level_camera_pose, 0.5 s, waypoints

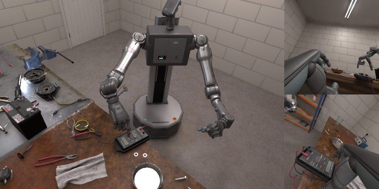R -75 856 683, -1 100 -2, 56 -1 -83, 73, tips 18 -6 148, 18 118 149, 7 52 88, -12 48 78, -25 47 71. L 396 934 734, -94 25 -23, 3 73 68, 38, tips 18 -17 138, 17 -95 139, 8 -52 88, -12 -48 78, -26 -47 71. Camera 1843, 3 66 75, 100 -4 0
R481714421499600498556499417073t500500500i500500500m500500500r500500500l500500500 L599734433406525477503573568038t500500500i500500500m500500500r500500500l500500500

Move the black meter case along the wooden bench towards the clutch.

R494720415500600500554500416082t500494499i500505499 Lr500501499
